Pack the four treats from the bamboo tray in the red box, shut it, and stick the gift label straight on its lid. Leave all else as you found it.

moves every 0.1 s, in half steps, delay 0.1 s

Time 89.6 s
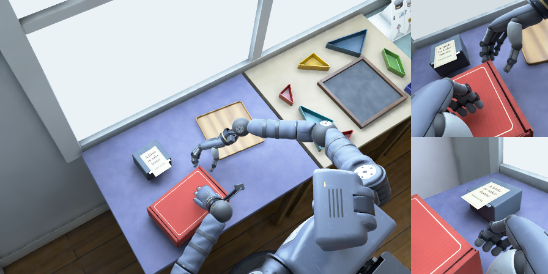C560 R507880433479574437405500531051t516514624i521579625m504580625r487580622l472582609e615827439 L515871394523596515568495427054t515489625i521420625m504419625r488416622l472419609e481838299

R525450525508498494500 L473450519507500511500t500490500i500512500m500512500r500512500l500511500e484480518
R523454512516498489500 L454468531510500520500t500490500i500504500m500505500r500511500l500505500e487484513
R523462495525496483500 L439488539513500525500t500491500i500505500m500505500r500505500l500504500e491488508
R520470483529496482500e508438528 L433500543516500528500t500497499m500501500r500504500e493490502
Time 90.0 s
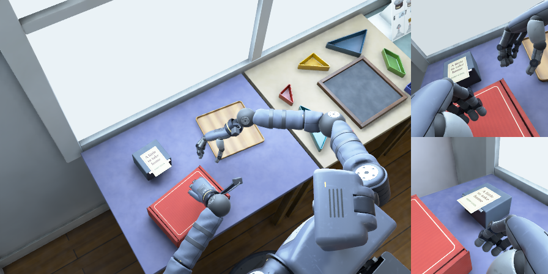C560 R512870437485581443405503531051t516514624i521579625m504580625r487580622l472582609e620819444 L508863400513597521568507427030t515477625i521432625m504431625r488431622l472431609e478834303

R518480476530496480500 L431506543515500530500t501484495i500512497m500507498
R517484474528496480500 L431506543515502530500t500495499i500502500m500501500
R514484475528496480500 L433506543516502528500t501484496i500506498m500503499r500501500
R514484477527496481500 L433506545516500528500t500504502i500497501m500499501
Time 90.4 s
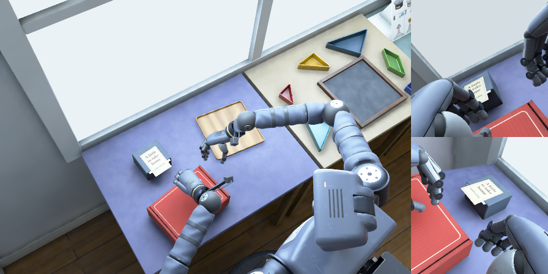C560 R517866433499592462405511529051t516514624i521579625m504580625r487580622l472582609e620807449 L492864409492595531564529429014t516466622i521439624m504436624r488434622l472432609e477832303

R511486478524498485500 L433508545516500528500t499507502i500496501e501500511
R509492484518498489500 L433508543515500530500e503500511
R506494489511498491500 L436512542516500528500e506506513
R504498495 L448526536513500523500
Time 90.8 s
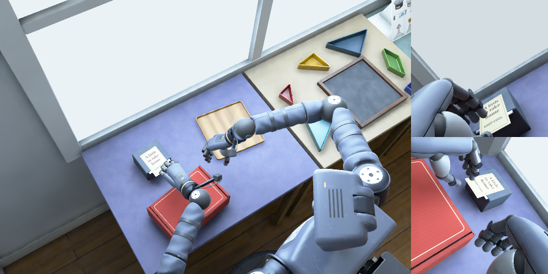C560 R520864429509597478406515530051t516514624i521579625m504580625r487580622l472582609e617802450 L476865420472587541555550433021t515471624i521435625m504435625r488434622l472432609e477832305

L462540526510500516500
L478544516506500508500
L491542508
L497540503
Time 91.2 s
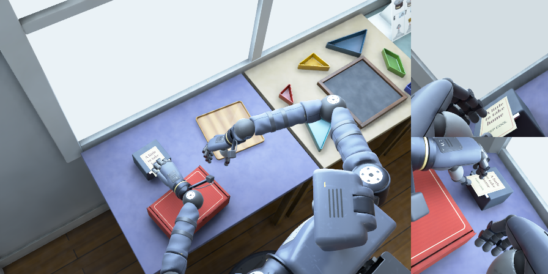C560 R520864429510597478406517530051t516514624i521579625m504580625r487580622l472582609e616802450 L469873425464581546550559436022t515471624i521435625m504435625r488434622l472432609e480836308

R500500500502500501500 L499536504
L497526503
R500500500500500500500 L498516499
L500508500
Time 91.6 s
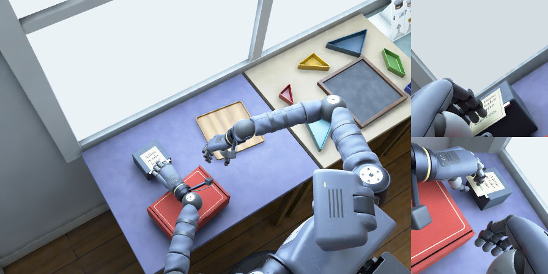C560 R520864429510597479406516530051t516514624i521579625m504580625r487580622l472582609e616802450 L468880425464581546550559436022t515471624i521435625m504435625r488434622l472432609e483839309

hold
hold
hold
L496500505
L492500510
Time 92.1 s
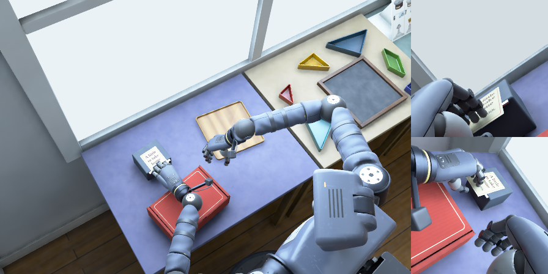C560 R520864429510597479406516530051t516514624i521579625m504580625r487580622l472582609e616802450 L468880426464581546550559436022t515471624i521435625m504435625r488434622l472432609e484839309

L492500512500502500500e496490513
L492500512
hold
hold
